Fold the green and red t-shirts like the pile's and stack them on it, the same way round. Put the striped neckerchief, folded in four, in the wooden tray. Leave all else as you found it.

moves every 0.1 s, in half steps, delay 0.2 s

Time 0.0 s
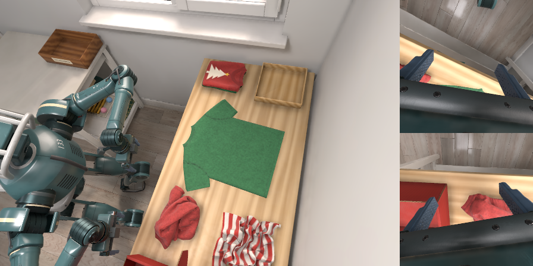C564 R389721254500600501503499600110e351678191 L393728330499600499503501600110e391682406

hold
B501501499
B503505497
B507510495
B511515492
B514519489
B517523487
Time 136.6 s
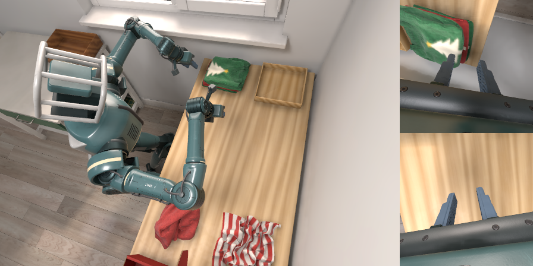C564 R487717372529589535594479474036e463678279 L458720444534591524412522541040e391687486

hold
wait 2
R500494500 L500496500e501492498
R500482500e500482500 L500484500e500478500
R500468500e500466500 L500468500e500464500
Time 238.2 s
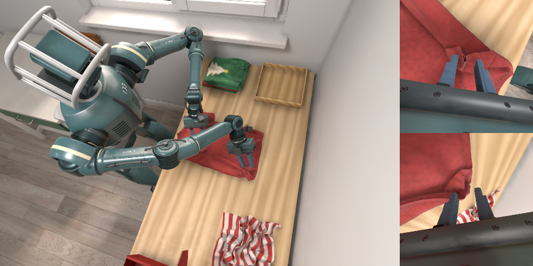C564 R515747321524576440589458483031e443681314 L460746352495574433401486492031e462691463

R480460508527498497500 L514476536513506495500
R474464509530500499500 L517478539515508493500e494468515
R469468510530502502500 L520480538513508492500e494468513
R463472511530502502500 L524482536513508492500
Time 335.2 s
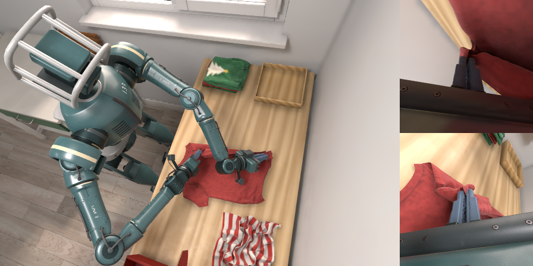C564 R462743340538548579561422517003e397692242 L535749332581549532445546569003e463690376

R501502508 L502500504
R502506514 L503500507
R506510516 L503500507
R506510516 L503500507
R506510516 L501500506
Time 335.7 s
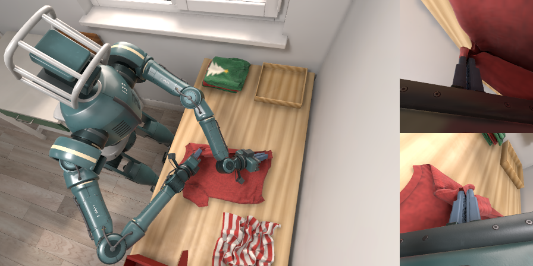C564 R463744342538548579561422517003e399692242 L535749333581549532445546569003e463689377

R504508515500500500510 L501500506500500500510
R501506508500500500505 L502500501500500500505
R500502500500500500504 L501498498500500500507
R499500494
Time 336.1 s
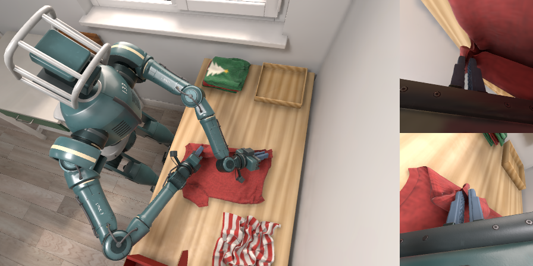C564 R464746345538548579561422517013e403692245 L536749334581549532445546569012e464689378

R499500494500500500509 L500498497500500500515
R498500496 L498498496
R497500493 L496498495
R494496481 L494496488496500502500
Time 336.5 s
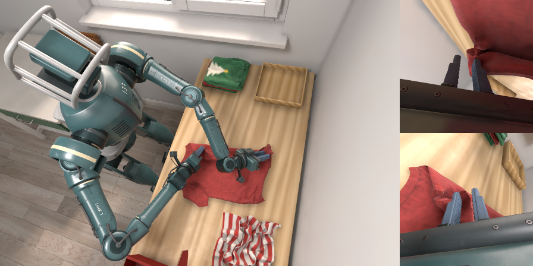C564 R463746344538548579561422517020e402693244 L536749333581549532445547569022e464689378

R490494469497500500500 L489494480492498504503
R487492462494500501500 L486492475489498505500
R487492462493500500503 L484492477488498506500
R489492463494500501500 L486492478488496506500
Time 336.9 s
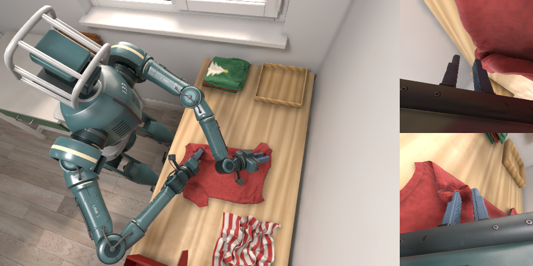C564 R462745340538549578561423518020e398693242 L534748330580551531443548567025e464688377

R491492464493502503500 L489492480488496506500
R495492469495504504500 L490492490490496508500
R500492476497506508500 L491490503490496508503
R503490475496510512500e496472492 L490486515489496509500
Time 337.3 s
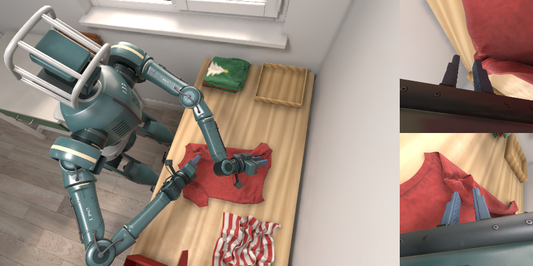C564 R459743332538553576562425521023e391690239 L531746326576558528439550561025e463687375

R505486469497512515503 L485482519484494513503
R505482462496516517500 L481476523480492515500
R505480457496518519500 L480474525479490517500
R506480456495518521500 L479474527480490518500
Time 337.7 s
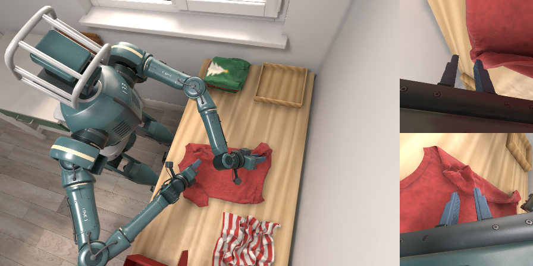C564 R460741326539558572570431518026e389685237 L528743329570567525433551553028e468682382

R508480457493518520503 L480474525480490518500
R506480456493518520500 L480476525477490518503
R505480457495518521500 L480474525477490518500
R506480456495518521500 L479474527479490520500
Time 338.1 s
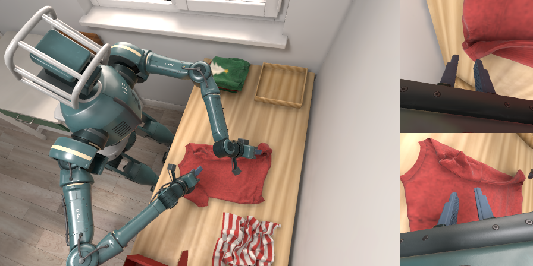C564 R461736317539566564581443510029e386679235 L524737334559578518423549541031e474676394

R506480456495518521503 L478474524480490518500
R506480456493518520500 L478474524479490517500
R505480457493518520500 L478474524479492517500
R505482462495516518500 L482478522481492516503
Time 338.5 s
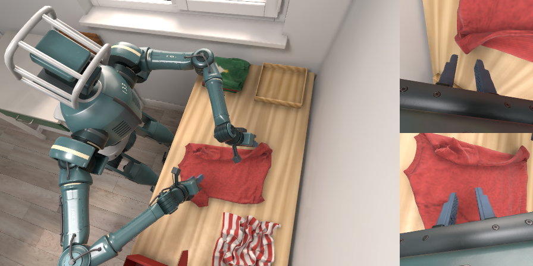C564 R462732307536574557590456500032e383675234 L519731339547588509414543527031e477673406

R505484469497512515500e499482502 L485482519485492514500
R504490476498510510500e500484500 L488488514488494511500
R501494484498506506500 L493492510493496507500
R500498493499502504500
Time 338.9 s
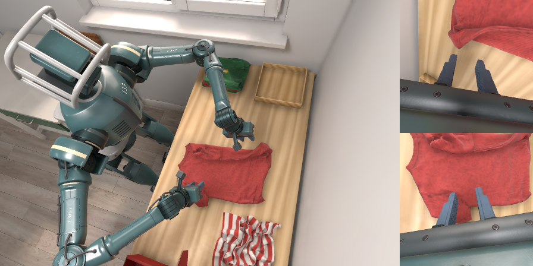C564 R463729300532580551594468492032e382671234 L516726344537593500408537517034e478671417

L500498500499500502500
L500500500
hold
hold
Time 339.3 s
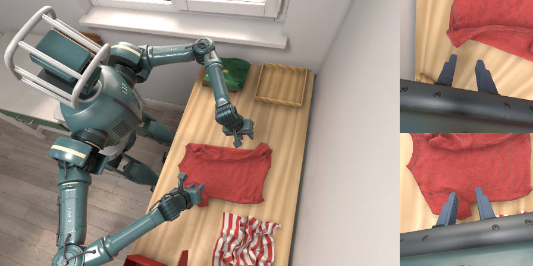C564 R463728298531581550595470490032e383670234 L515725345535594497407535515034e478671420

R500500500
hold
L500502500
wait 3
L504502498497496500500
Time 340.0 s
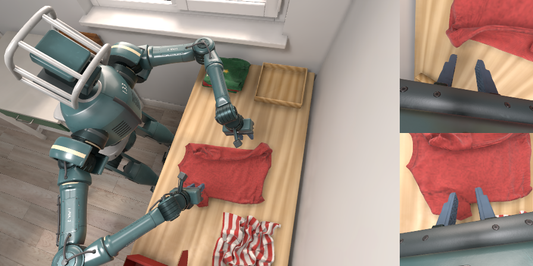C564 R463728298531581550595470490032e383670234 L515726345535594497407535515034e478672420

L508504499493492503500
L513506499489488505500
L517506500487484505500
L521508498484480506500
L523510499484478506500
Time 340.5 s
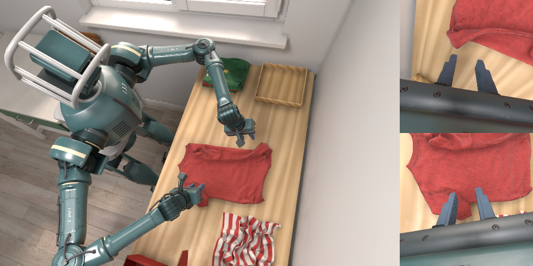C564 R463728298531581550595470490032e383670234 L517726344533594495406533509034e478673420

L522514500483476507500
L521514498481476506500
L521514498481478506500
L520516499483478507500
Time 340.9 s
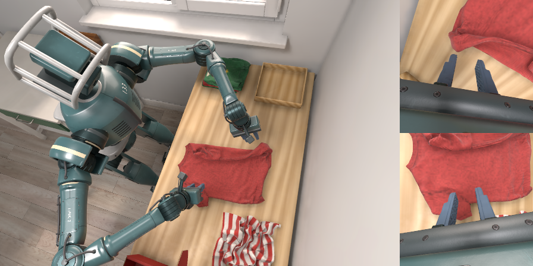C564 R463728298531581550595470490032e383670234 L521729344529595489405528490034e478676421

L520516499483478507500
L519516501483478507500
L519516501481478506500
L517518500481476506500
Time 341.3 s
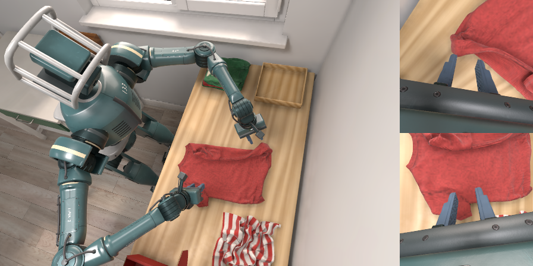C564 R463728298531581550595470490032e383670234 L526732344527595481407520470034e478679422

L517520500483476507500
L517518500483478507500
L516518501481478506500
L516520501482476505500
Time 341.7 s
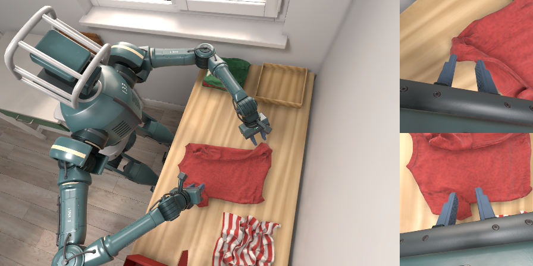C564 R463728298531581550595470490032e383670234 L530736344525593473413510452034e477683424

L514520500487474501500
L513520499492474497500
L512524501496472495500
L513524502496470495500
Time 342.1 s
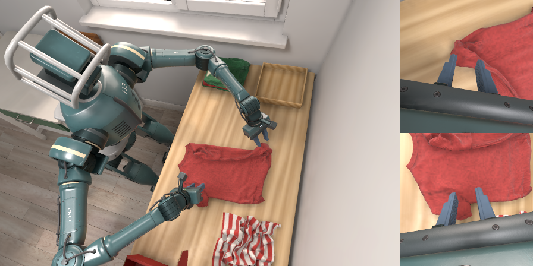C564 R463728298531581550595470490032e383670234 L533740344527590467422500437034e477687425

L513526502496470495500
L510526502496472495500
L510524502498476496500
L509520501498478496500
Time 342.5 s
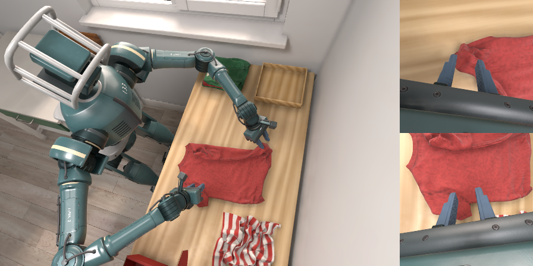C564 R463728298531581550595470490032e383670234 L536745344537588471438501422034e476690424

L506516502497484498500
L503510500498490499500
L502504501
hold
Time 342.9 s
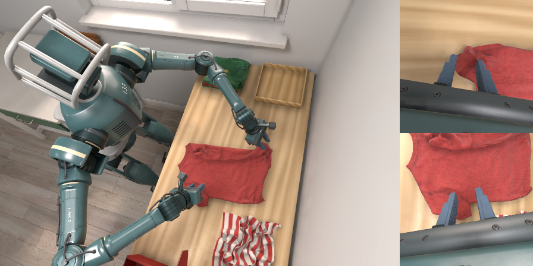C564 R463728298531581550595470490032e383670234 L537750345543587476451500413034e476692423

hold
hold
L501506498500500500495
L502518497
L502526494
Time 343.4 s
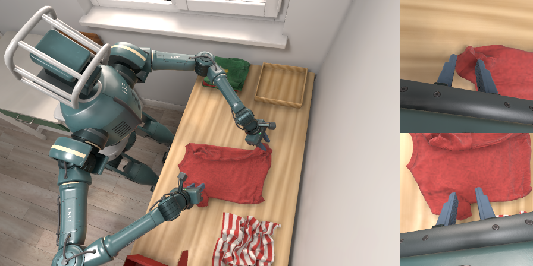C564 R463728298531581550595470490032e383670234 L538750345544587477453500412034e476692422

L500528493
L499522494
hold
L500498500
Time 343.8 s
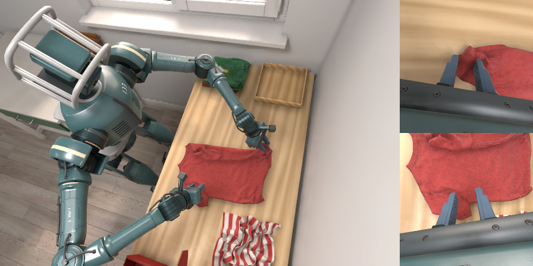C564 R463728298531581550595470490032e383670234 L538755344544587477453500412029e475695420

L500498500
L502502501
L502506501
L500506500
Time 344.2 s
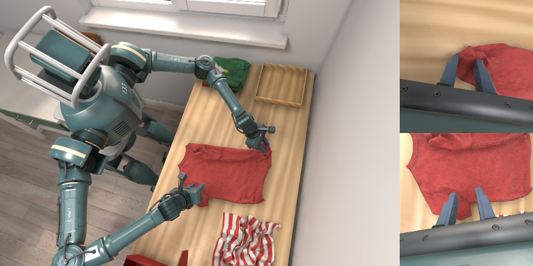C564 R463728298531581550595470490032e383670234 L538756343544587477453500412029e475695420

L500506500
L500506500500500500497
L500506500
hold
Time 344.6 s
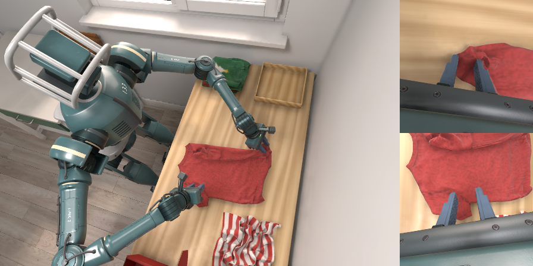C564 R463728298531581550595470490032e383670234 L538757343544587477453500412029e475696419

L500506500
L500506500500500500497
L500506500
L500506500
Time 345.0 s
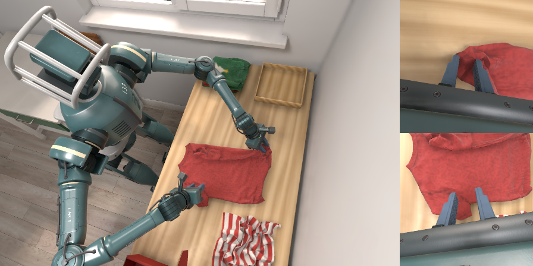C564 R463728298531581550595470490032e383670234 L538758343544587477453500412026e475696419

hold
L500506500500500500497
hold
hold
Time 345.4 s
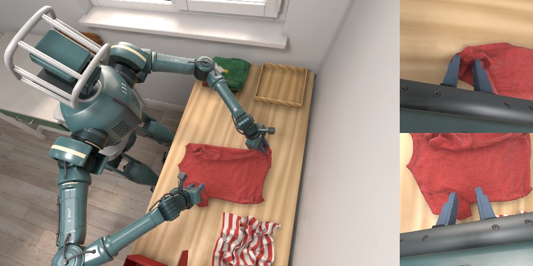C564 R463728298531581550595470490032e383670234 L538759343544587476453500412023e474696419

hold
L499506502502500501497
L499506502502500501496
hold
L500508503
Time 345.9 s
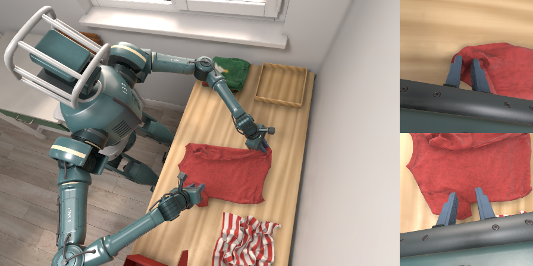C564 R463728298531581550595470490032e383670234 L538759343544586476453500412018e474697419

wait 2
L500506503501498498492
L500506503501498498492
L500506503502500501500
L500508503502500501495
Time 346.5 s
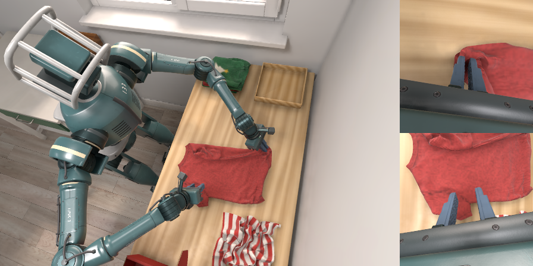C564 R463728298531581550595470490032e383670234 L538759343545586476453500412008e474697419

hold
hold
hold
hold
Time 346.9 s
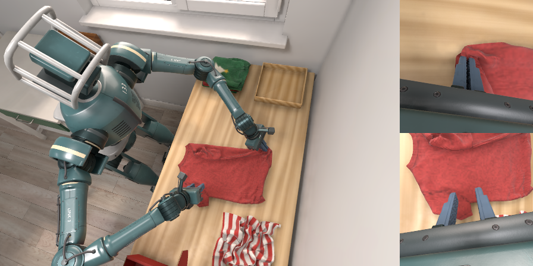C564 R463728298531581550595470490032e383670234 L538759343545586476453500412003e474697419

hold
L500506503
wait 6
L499502502503498500500
L500494500506498499500
L500484497508496496500
L502476494509494494500
L501474491512494494500
L501478488512494494500
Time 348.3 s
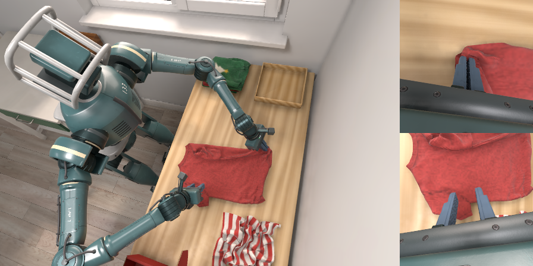C564 R463728298531581550595470490032e383670234 L538757343546586480455504411003e475696418

L499484487512494494500
L500488486513494492500
L498494482517494490500
L498500479522494486500
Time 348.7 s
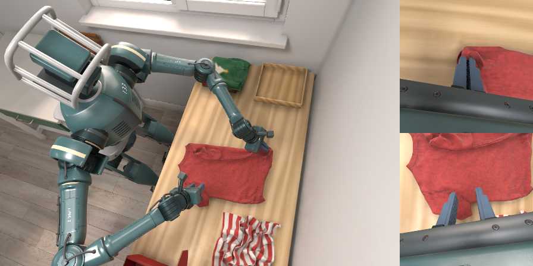C564 R463728298531581550595470490032e383670234 L538753341551585489459513410003e475693413

L498500474523494484500
L498502474523496484500
L499504477522496486500
L498508479520496489500
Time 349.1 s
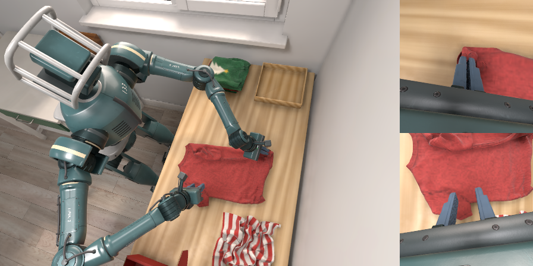C564 R463728298531581550595470490032e383670234 L537752336559581504465530411003e474692401

L498510482516496491500
L499510484513498492500
L498508489511500495500
L497506493507500497500
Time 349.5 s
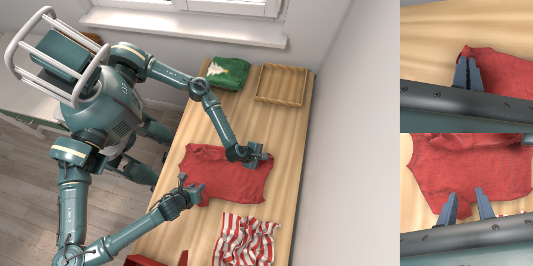C564 R463728298531581550595470490032e383670234 L537754332565574517470545416003e469693388

L500504497
hold
hold
hold
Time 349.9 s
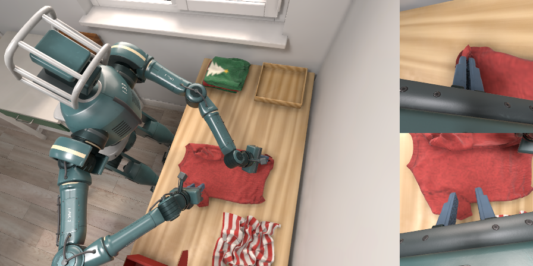C564 R463728298531581550595470490032e383670234 L536755330567571521472550418003e466694383

L500500497500500500510
L499498494
L499498492
L499498492500500500507
L497498493
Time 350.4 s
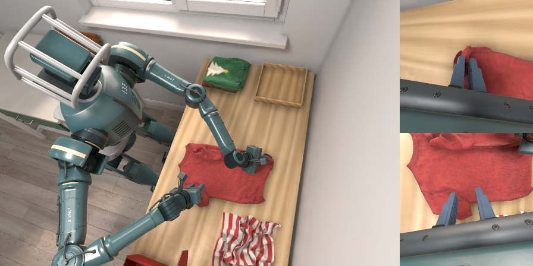C564 R463728298531581550595470490032e383670234 L536755330567571520472550418013e465694382

R500500500500502500500 L497496493
R506500499499506502500 L499494494
R511500498499510502500 L500492497497498500503
R518502498499514504500 L498488499496498502500
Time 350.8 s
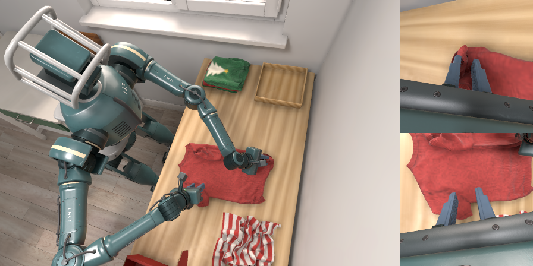C564 R463728298531581550595470489032e382670234 L536755328567571520472550418020e464694380

R524504497498520506500 L498484499493498503500
R529504496497524508500 L497482498493500503500
R531504495497526508500 L497482498492500504505
R532504496497528508500 L496480495492498504500
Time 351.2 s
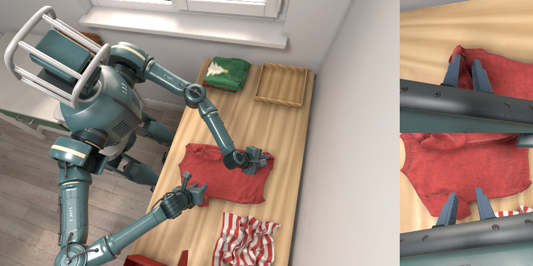C564 R467729298533582546594473480032e385669235 L536752327566573519472547416023e466693382

R533506494497528508500 L496482495492498504500
R533506494499526509500 L495482497492500504500
R533506494499526509500 L494482498492500504503
R533506494499528504500 L491482499492502504500
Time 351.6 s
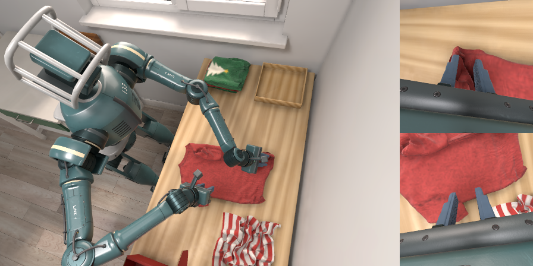C564 R473730296536585537590479462032e392668237 L535748326564575515471542414028e468690385

R535506492500528503500e524486512 L486484500491506506500
R537506492502528501500e525490513 L476482503490508508500
R539506493500528500500 L467482506489508509500
R537508492501530498500 L456480511490508510500
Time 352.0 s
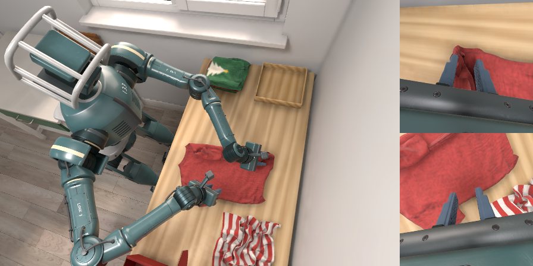C564 R481731295539587530581483445032e398666240 L533744326561578509468535412031e471688390

R538510490503530500500 L448480512490510510500
R540510491502528501500 L444480514492510509500
R540508491502528501500 L438482515492510509500
R538508490503528500500 L433482516492510509500
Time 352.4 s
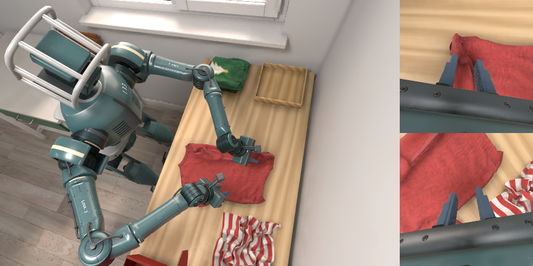C564 R489733293544587522568484428032e404666242 L524740328556583499460526412031e475687402

R538510490501528498500 L430484517490508510503
R537512492500528500500 L430486517490508510500
R537512492502530501500 L433488516490510510500
R535510492503530500500e528500522 L434490515490510510500
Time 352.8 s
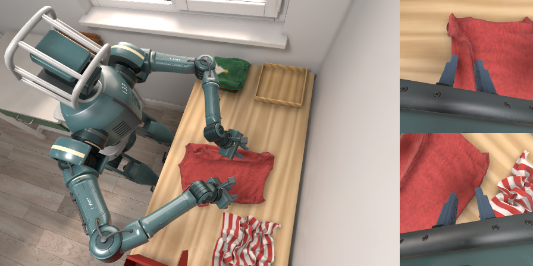C564 R498735291547587514552485416032e410667246 L510735332551586489453517414033e477687413

R532510493501528498500e527496524 L438490513490510510500
R529510493501528498500e527500524 L444492510490508510500
R529510493502528501500 L449496506492508509500
R525510496503524500500 L457498499494510505500
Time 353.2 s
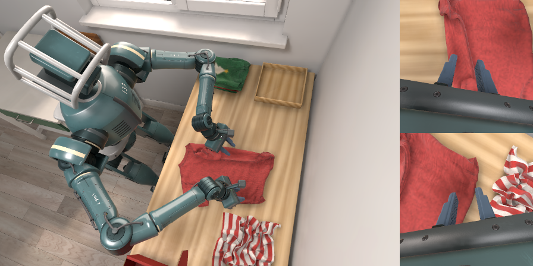C564 R505737289549587505532487406032e416667251 L496732335544588479446507416034e477688422

R522514496503522500497 L459504496497510505500
R522514496504520498500 L460508484498508503500
R521512498504518498500 L456512472499508502500
R519514497506516499500 L455516459502508501500
